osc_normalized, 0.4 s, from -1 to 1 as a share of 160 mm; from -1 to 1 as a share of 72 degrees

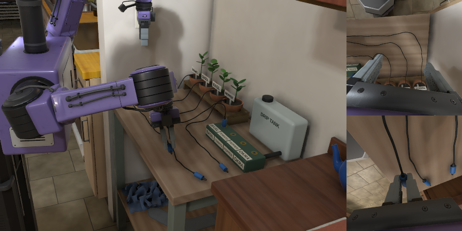R 441 -19 73, 15 -26 -96, 99 6 14, 15. L 391 437 314, 0 0 -100, 0 100 0, 94. Base. Camera 271 -1017 696, 16 88 -45, 99 -16 4

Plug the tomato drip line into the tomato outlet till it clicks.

[0.648, 0.237, 0.232, 0.302, -0.184, -0.243, 1.00, 0.000, 0.000, 0.000, 0.000, 0.000, 0.000, -1.00, 0.000, 0.000, 0.000]
